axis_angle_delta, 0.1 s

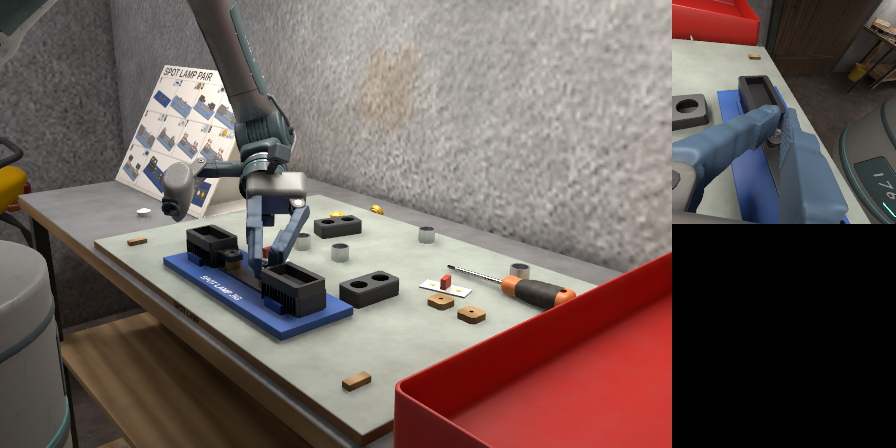R 381 -195 73, -55 -68 -49, -79 61 4, 7. Base. Camera -69 -811 362, 65 69 -30, 73 -68 0

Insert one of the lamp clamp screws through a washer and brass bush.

position: 0.0 0.1 0.0; gripper: 2.2
base: 0.0 0.0 0.0
